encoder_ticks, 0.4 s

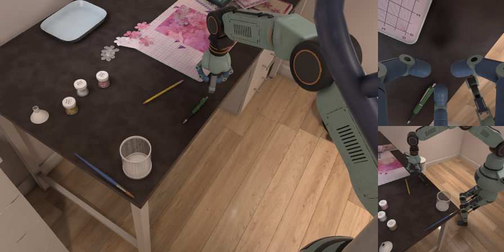R joints -17 51 59 -3 62 157, 608 185 889, 0 -1 -100, -75 -66 0, 28, tips 0 -22 132, 19 11 132, -19 11 132. Torso joints 264. Camera -98 486 1685, 56 -19 -81, -22 -97 8
1859,2627,2717,2012,2757,3832,28,0,-22,132,19,11,132,-19,11,132,264

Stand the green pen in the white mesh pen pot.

1850,2606,2753,2010,2741,3842,29,0,-22,133,19,11,132,-19,11,132,264
